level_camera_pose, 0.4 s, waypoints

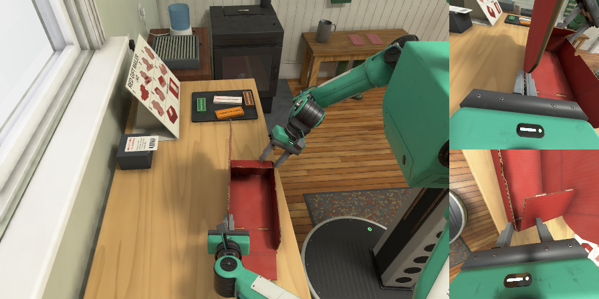R 146 748 698, -51 85 -14, -86 -51 1, 51. L 4 784 495, 1 31 95, 100 2 -2, 3. Base. Camera 836, -1 70 71, 100 1 0
R537687425449585486414449501051 L501696374501531595600502498003 B500500500

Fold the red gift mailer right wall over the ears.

R534689420457589486410457503050 L501696374500532595600502499000
